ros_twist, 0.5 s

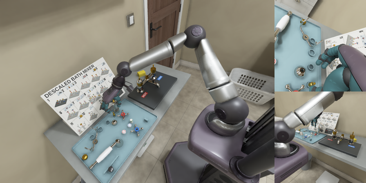R 545 251 941, 0 0 -100, 32 95 0, 46, tips 15 16 125, 24 77 126, 6 78 126, -10 40 65, -21 39 59. Base. Camera 121 470 1504, 50 -50 -71, -76 -65 -9

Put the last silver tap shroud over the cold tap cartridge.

twist: {linear: {x: -0.006, y: 0.036, z: -0.062}, angular: {x: 0.01, y: 0.00, z: 0.23}}
gripper: {position: 0.047}
thumb: {thumb_x: 0.000, thumb_y: 0.000, thumb_z: 0.000}
index: {index_x: 0.000, index_y: 0.000, index_z: 0.000}
middle: {middle_x: 0.000, middle_y: 0.000, middle_z: 0.000}
ring: {ring_x: 0.000, ring_y: 0.000, ring_z: 0.000}
little: {little_x: 0.000, little_y: 0.000, little_z: 0.000}
cmd_vel: {linear: {x: 0.000, y: 0.000}, angular: {z: 0.000}}
